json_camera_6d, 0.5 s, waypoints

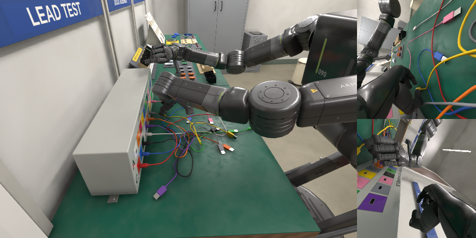R -133 -231 754, -89 31 -33, 41 21 -89, 10, tips 17 29 107, 18 65 108, 6 44 74, -10 41 66, -22 39 59. L -57 -31 779, -43 57 70, -50 50 -71, 5, tips 19 -32 106, 18 -62 108, 6 -43 75, -10 -40 66, -21 -39 60. Base. Camera 431, -2 -83 -56
{"right": {"position": [-0.133, -0.231, 0.754], "rotation": [0.208, 0.925, 0.317, 0.405, 0.214, -0.889], "gripper": 0.010, "thumb": [0.017, 0.029, 0.107], "index": [0.018, 0.065, 0.108], "middle": [0.006, 0.044, 0.074], "ring": [-0.010, 0.041, 0.066], "little": [-0.022, 0.039, 0.059]}, "left": {"position": [-0.057, -0.031, 0.779], "rotation": [0.749, 0.658, -0.073, -0.505, 0.496, -0.706], "gripper": 0.005, "thumb": [0.019, -0.032, 0.106], "index": [0.018, -0.062, 0.108], "middle": [0.006, -0.043, 0.075], "ring": [-0.010, -0.040, 0.066], "little": [-0.021, -0.039, 0.060]}, "base": [0.000, 0.000, 0.000]}

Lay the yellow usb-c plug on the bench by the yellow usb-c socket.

{"right": {"position": [-0.134, -0.231, 0.754], "rotation": [0.208, 0.925, 0.318, 0.405, 0.214, -0.889], "gripper": 0.010, "thumb": [0.017, 0.029, 0.107], "index": [0.017, 0.065, 0.107], "middle": [0.007, 0.043, 0.074], "ring": [-0.010, 0.041, 0.066], "little": [-0.021, 0.039, 0.059]}, "left": {"position": [-0.060, -0.024, 0.782], "rotation": [0.694, 0.713, -0.099, -0.578, 0.470, -0.667], "gripper": 0.006, "thumb": [0.016, -0.031, 0.106], "index": [0.018, -0.062, 0.108], "middle": [0.006, -0.043, 0.074], "ring": [-0.010, -0.040, 0.067], "little": [-0.021, -0.039, 0.060]}, "base": [0.000, 0.000, 0.000]}
